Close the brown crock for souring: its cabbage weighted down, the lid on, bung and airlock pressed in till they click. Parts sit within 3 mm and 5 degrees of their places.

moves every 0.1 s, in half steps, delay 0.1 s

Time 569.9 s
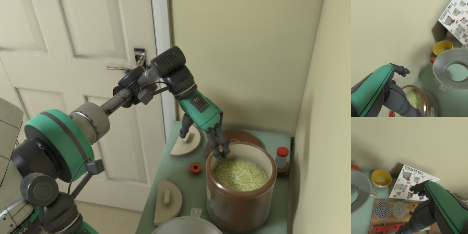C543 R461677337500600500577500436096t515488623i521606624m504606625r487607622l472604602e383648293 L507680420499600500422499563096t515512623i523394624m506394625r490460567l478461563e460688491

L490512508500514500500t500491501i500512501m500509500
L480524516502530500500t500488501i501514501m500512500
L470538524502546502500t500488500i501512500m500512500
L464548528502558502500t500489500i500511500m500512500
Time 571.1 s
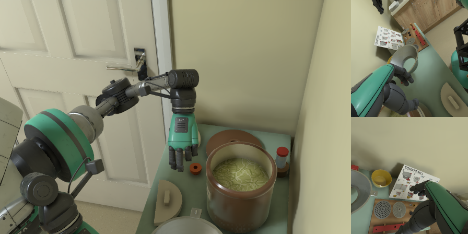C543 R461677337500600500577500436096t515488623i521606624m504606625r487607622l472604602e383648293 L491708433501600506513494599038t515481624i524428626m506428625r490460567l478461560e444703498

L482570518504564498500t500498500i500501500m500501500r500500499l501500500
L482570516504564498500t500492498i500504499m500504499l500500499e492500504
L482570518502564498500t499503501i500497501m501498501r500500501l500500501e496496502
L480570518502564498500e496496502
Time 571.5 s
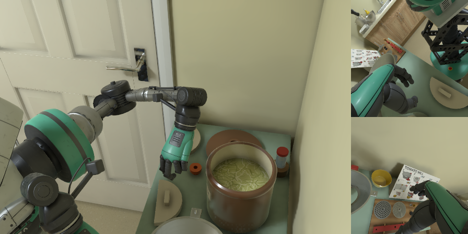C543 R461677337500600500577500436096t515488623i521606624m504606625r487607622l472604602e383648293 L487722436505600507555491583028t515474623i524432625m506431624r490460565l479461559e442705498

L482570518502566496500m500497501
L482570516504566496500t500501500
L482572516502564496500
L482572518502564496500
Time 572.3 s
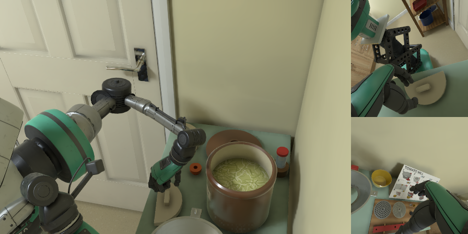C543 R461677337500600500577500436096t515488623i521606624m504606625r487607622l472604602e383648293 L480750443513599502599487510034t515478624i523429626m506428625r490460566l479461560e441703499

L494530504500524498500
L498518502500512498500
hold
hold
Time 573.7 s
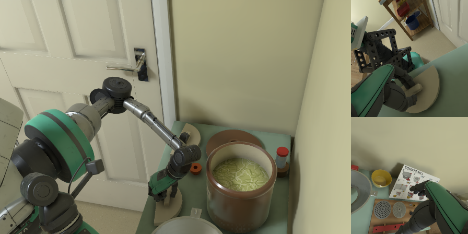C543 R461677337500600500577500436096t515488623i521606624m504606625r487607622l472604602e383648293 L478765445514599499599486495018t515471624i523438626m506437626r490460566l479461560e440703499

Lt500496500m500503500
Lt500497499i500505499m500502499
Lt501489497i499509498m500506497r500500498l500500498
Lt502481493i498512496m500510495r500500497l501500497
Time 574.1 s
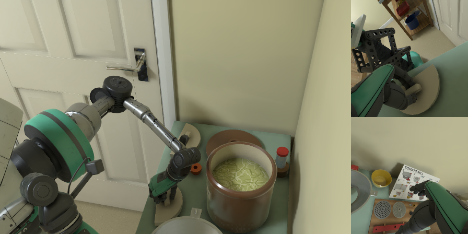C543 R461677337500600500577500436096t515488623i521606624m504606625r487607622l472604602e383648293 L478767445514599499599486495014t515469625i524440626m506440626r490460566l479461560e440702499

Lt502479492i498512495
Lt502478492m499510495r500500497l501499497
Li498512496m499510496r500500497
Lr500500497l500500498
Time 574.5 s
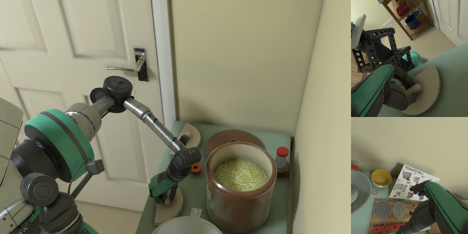C543 R461677337500600500577500436096t515488623i521606624m504606625r487607622l472604602e383648293 L478767445514599499599486495011t515468624i524442625m507442625r490460563l479461557e440702499

Lr500500497l500500498
hold
L500496500r500499497l500499498
L500486500
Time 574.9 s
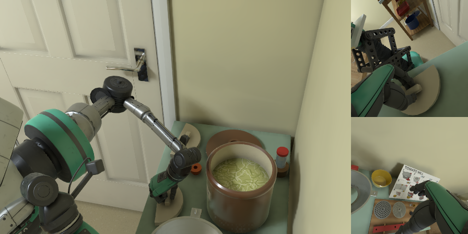C543 R461677337500600500577500436096t515488623i521606624m504606625r487607622l472604602e383648293 L478767445514599499599486495011t515468624i524442626m507442625r491460559l479460554e440702499

L500474498500496500500
L500466494500486500500t503478492r499499499l500499498
L502458488500472502500
L506442480500456502500
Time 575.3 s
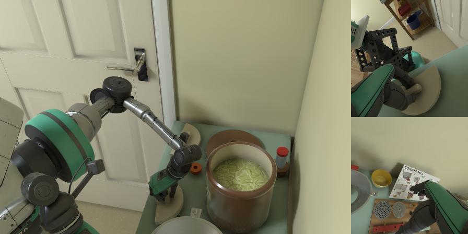C543 R461677337500600500577500436096t515488623i521606624m504606625r487607622l472604602e383648293 L478764445514599500599486499011t515468624i524442626m507441626r490459557l479459552e440703499

L510430474500442502500r500499499
L512426470498436502500e496506500
L512428470498436502500
L510428470498436502500
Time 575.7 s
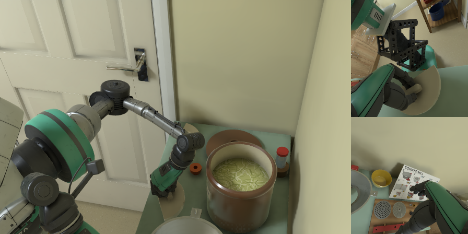C543 R461677337500600500577500436096t515488623i521606624m504606625r487607622l472604602e383648293 L480752440512599504593487534011t515467624i524442626m507441626r490458556l478458551e439705499

L512428470498436502500
L512428472498434502500
L514428474498436502500
L514426476498436502500
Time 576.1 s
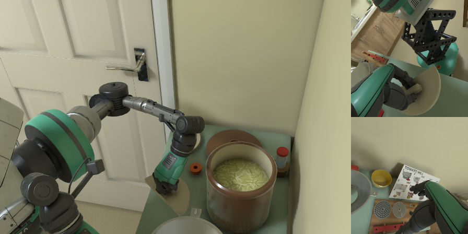C543 R461677337500600500577500436096t515488623i521606624m504606625r487607622l472604602e383648293 L483738435508599508570489571011t515467624i524442626m507441626r490458556l478458551e439707498

L516426478498436502500e504496500
L518426482498434502500e504490502
L520426488498434502500
L524426494498436500500
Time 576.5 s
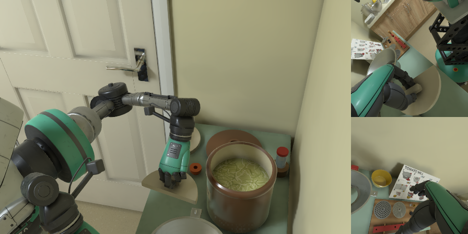C543 R461677337500600500577500436096t515488623i521606624m504606625r487607622l472604602e383648293 L486724430503600509532491594011t515467624i524442626m507441626r490458556l478458551e439706498

L530428500498436500500
L540438508498436500500
L550446512498434500500
L560460516498434500500
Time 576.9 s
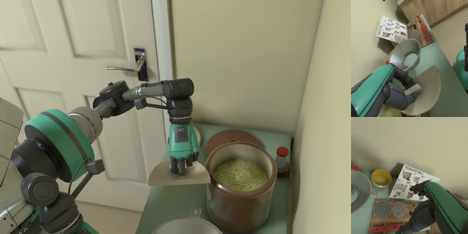C543 R461677337500600500577500436096t515488623i521606624m504606625r487607622l472604602e383648293 L492710430499600508488492599011t515467624i524442626m507441626r490458556l478458551e442705498

L566472520498436500500e510482502
L570484524498436498500e504482504
L570494526498436498500
L568506526500436498500
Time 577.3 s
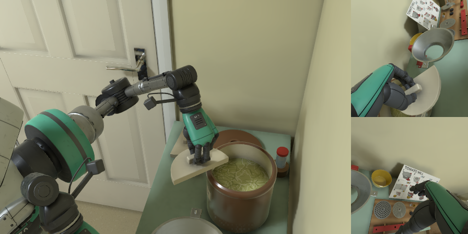C543 R461677337500600500577500436096t515488623i521606624m504606625r487607622l472604602e383648293 L505705434496600505446493584011t515467624i524442626m507441626r490458556l478458551e444702498

L568514526500436498500
L566522526500434498500
L560528526500438498500
L548526522500448498500e508504496
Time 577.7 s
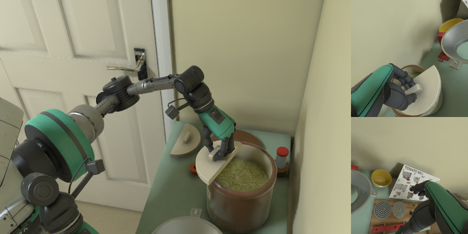C543 R461677337500600500577500436096t515488623i521606624m504606625r487607622l472604602e383648293 L519708439495600502415494552011t515467624i524442626m507441626r490458556l478458551e445700498

L536520516500460498500
L524510510500472498500t504479493i497513495r500499500
L514506506502482498500
hold
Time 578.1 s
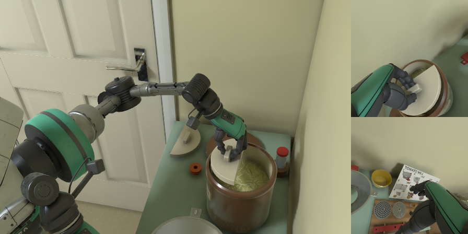C543 R461677337500600500577500436096t515488623i521606624m504606625r487607622l472604602e383648293 L527712443495600500403495525011t515467624i524442626m507441626r490457556l478458551e447700497

L500498500
hold
hold
hold
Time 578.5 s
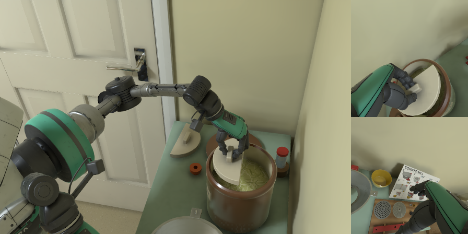C543 R461677337500600500577500436096t515488623i521606624m504606625r487607622l472604602e383648293 L528713443496600501402496521011t516467624i524442626m507441626r490457556l478458551e447700497

hold
hold
L496494500
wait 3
L498506498502502502500
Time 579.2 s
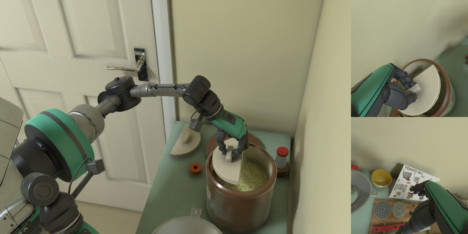C543 R461677337500600500577500436096t515488623i521606624m504606625r487607622l472604602e383648293 L528713443496600501402496521011t516467624i524442626m507441626r490457556l478458551e447700497

L496518498504504504500
L496532498
L498538498
L498550500
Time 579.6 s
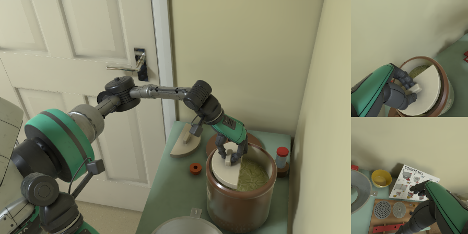C543 R461677337500600500577500436096t515488623i521606624m504606625r487607622l472604602e383648293 L527718443494600503403493523011t516467624i524442626m507441626r490457556l478458551e446700497

L498556500e484524500
L498556500
L500546498
L500530500500500500500
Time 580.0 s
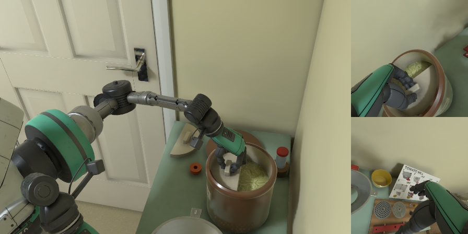C543 R461677337500600500577500436096t515488623i521606624m504606625r487607622l472604602e383648293 L527730443494600503403493523011t516467624i524442626m507442626r490457556l478458551e443704498

L498518500
L498506500t502479492
hold
hold
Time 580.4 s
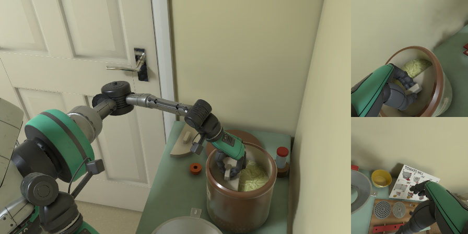C543 R461677337500600500577500436096t515488623i521606624m504606625r487607622l472604602e383648293 L527733443494600503403493523011t516467624i524442626m507442626r490457556l478458551e441705498

hold
L498500500t501489497i499507498m499505498
Lt500500501i500500501m500501500
L498498500t500501500i500499500m500499500
Lt500501500i500499500m500498500
L500498500t500502499i500498499m500498499
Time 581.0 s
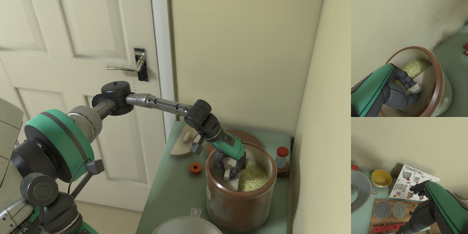C543 R461677337500600500577500436096t515488623i521606624m504606625r487607622l472604602e383648293 L527733443494600503403493523014t516469625i524440627m507440626r490457556l478458551e441705498

L500494500t500502499i500497499m500498499
L500480500t500508500i499491499m500492500r500502503l500501503
L498466502t500508500i500489499m500490500r500503504
L494450512t500505500i500492500r500502507l500502506
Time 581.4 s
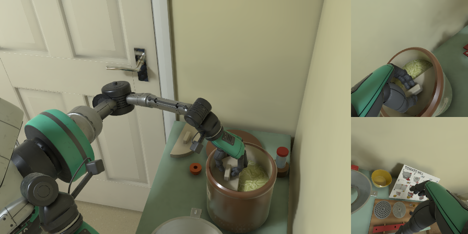C543 R461677337500600500577500436096t515488623i521606624m504606625r487607622l472604602e383648293 L527731443494600503403493523025t516474624i523434626m507434626r490458558l478459552e442705498

L490442524i500497500
L480438546r500500504l500500503
L472442566r500500502l501500502
L462458586r500500502e458520506
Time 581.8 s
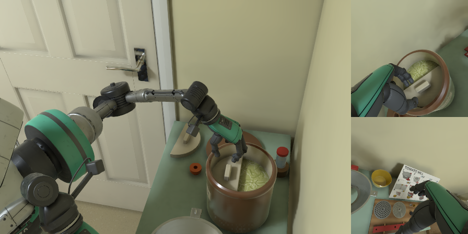C543 R461677337500600500577500436096t515488623i521606624m504606625r487607622l472604602e383648293 L524720449494600503403493523034t515477624i523428625m507429625r490460564l478460557e442706498

L458476598e446524506
L454496606l500500501e436530504
L454512606e434538498
L454526602500502496500e424544492
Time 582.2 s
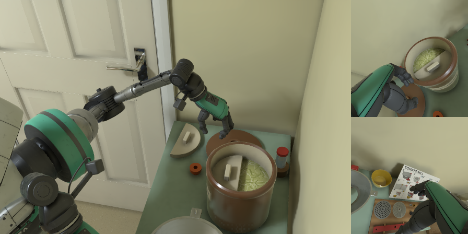C543 R461677337500600500577500436096t515488623i521606624m504606625r487607622l472604602e383648293 L516716468494600502403494523034t515477624i523428625m507429625r490460566l479461559e431711499

L454538598498504490500e418546484
L454548594496504486500e416548476
L454554592496506486500
L456562590496506486500
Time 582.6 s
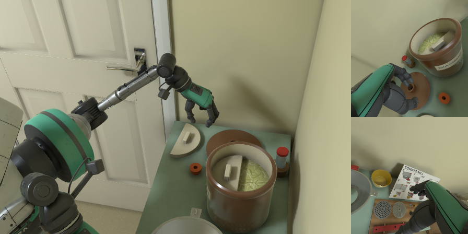C543 R461677337500600500577500436096t515488623i521606624m504606625r487607622l472604602e383648293 L507724488501600500403501525034t515477624i523428625m507429625r490460566l479461559e416720495

L458566586496506486500
L460572582496504486500
L462574576496506486500
L468578562496506488500
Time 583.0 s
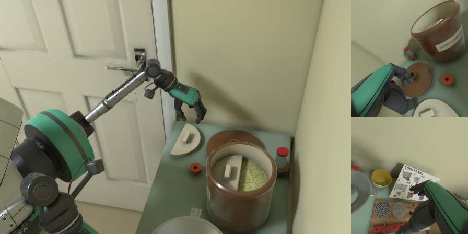C543 R461677337500600500577500436096t515488623i521606624m504606625r487607622l472604602e383648293 L499737504511599496405512529034t515477624i523428625m507429625r490460566l479461559e404729488

L476578544496504488500
L486570526498504490500
L492556512
L496536504500502496500
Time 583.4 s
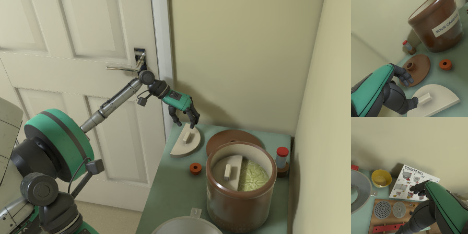C543 R461677337500600500577500436096t515488623i521606624m504606625r487607622l472604602e383648293 L495752512519598493407520532034t515477624i523428625m507429625r490460566l479461559e400735482

L498520502
L500508500
hold
L500500500
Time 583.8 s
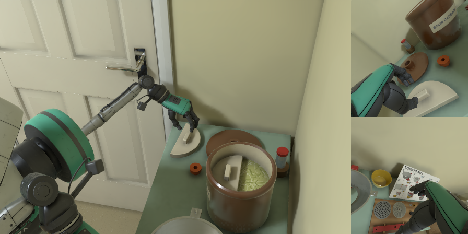C543 R461677337500600500577500436096t515488623i521606624m504606625r487607622l472604602e383648293 L495756513520598493408521532034t515477624i523428625m507429625r490460566l479461559e399737480

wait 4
L502498500
hold
hold
hold
L500520498t500496500i500505500m500505500
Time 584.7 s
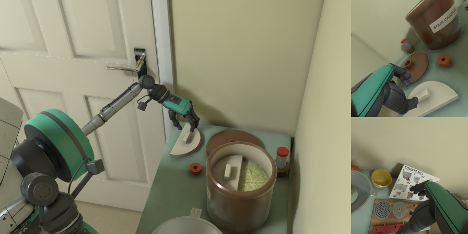C543 R461677337500600500577500436096t515488623i521606624m504606625r487607622l472604602e383648293 L495756513520598493408521532034t515477624i523428625m507429625r490460566l479461559e400737480

L502538498500502500500
L502550498i500505500m500505500
L502546498500502500500t499497500i500505500m500505500
L500536498t499497500i500505500m500505500
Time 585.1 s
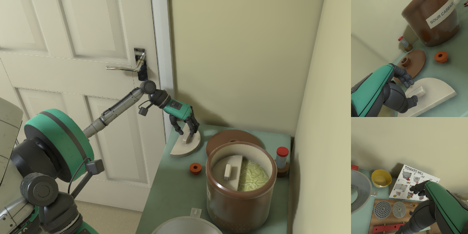C543 R461677337500600500577500436096t515488623i521606624m504606625r487607622l472604602e383648293 L495763512520598493408521533025t516474624i523434626m506434625r490460566l479461559e400738478

L500522500t500497500i500506500m500505500
L500510500t500497500i500506500m500505500
Lt500496500i500506500m500505500
Li500501499m500501499
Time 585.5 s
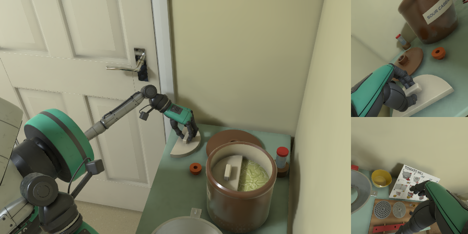C543 R461677337500600500577500436096t515488623i521606624m504606625r487607622l472604602e383648293 L495767512520598493408521534015t515470624i524440626m507440626r490460566l479461559e400739477

Lt500501500i500502499m500502499
Lt501493498i499506498m499505498r500500499
Lt501486496i498511497m499509497r500500497l500500497
Lt502480493i498513496m499512495l501500497
Lr500500497
Lt502480493r500500497l501499498
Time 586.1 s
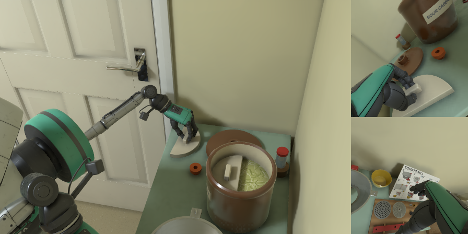C543 R461677337500600500577500436096t515488623i521606624m504606625r487607622l472604602e383648293 L495767512519598493408521534011t515468624i524442626m506442625r490460563l479461557e400739477

Ll500500498
Lr500500497l500500498
L500496500l500500498
L500486500r500499497l500499498
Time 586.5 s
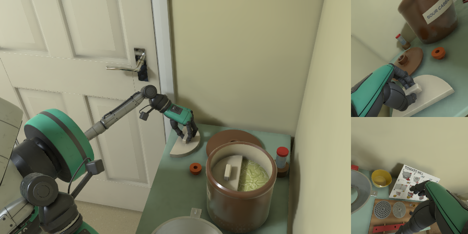C543 R461677337500600500577500436096t515488623i521606624m504606625r487607622l472604602e383648293 L495767512519598493408521534011t515468624i524442626m506442625r490460560l479460555e400739477

L502470498
L506454492500498500500
L514434480502496502500r499499498l500499498
L524408468502492504500
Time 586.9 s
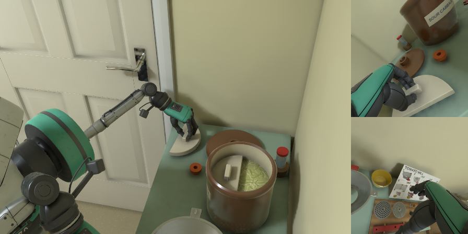C543 R461677337500600500577500436096t515488623i521606624m504606625r487607622l472604602e383648293 L496763512519598493408520533011t515468624i524443626m506442625r490459558l479459553e400738478

L532388458502490504500
L534384454500488504500r500498499
L534390452500488504500
L536392450500490504500
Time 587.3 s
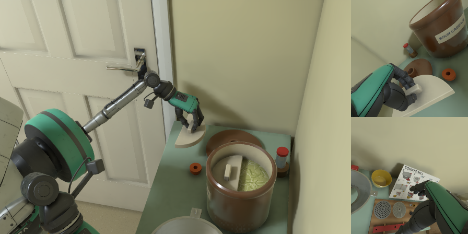C543 R461677337500600500577500436096t515488623i521606624m504606625r487607622l472604602e383648293 L501744505516599495405517527011t515469624i524443626m506442625r490458556l478458551e402734483

L538394446500492504500
L540400440
L542408430500498500500
L544420420
